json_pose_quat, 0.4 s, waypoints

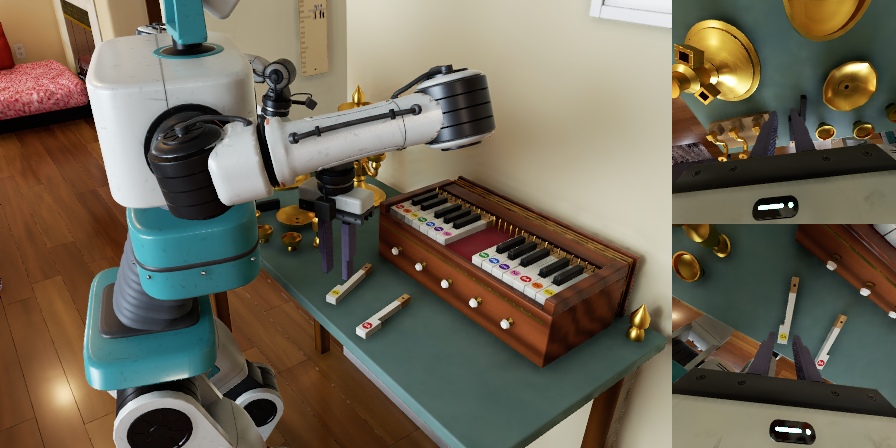R 285 -12 64, 0 0 -100, 65 -76 1, 33. L 237 426 70, -19 4 -98, 20 -98 -7, 24. Base. Camera 27 -876 658, 25 84 -48, 96 -29 -2
{"right": {"position": [0.285, -0.012, 0.064], "rotation": [0.002, 0.938, 0.347, 0.001], "gripper": 0.033}, "left": {"position": [0.237, 0.426, 0.070], "rotation": [0.027, -0.990, -0.104, 0.092], "gripper": 0.024}, "base": [0.000, 0.000, 0.000]}

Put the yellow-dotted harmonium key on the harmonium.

{"right": {"position": [0.284, -0.012, 0.027], "rotation": [0.001, 0.940, 0.342, 0.001]}, "left": {"position": [0.237, 0.425, 0.070]}}
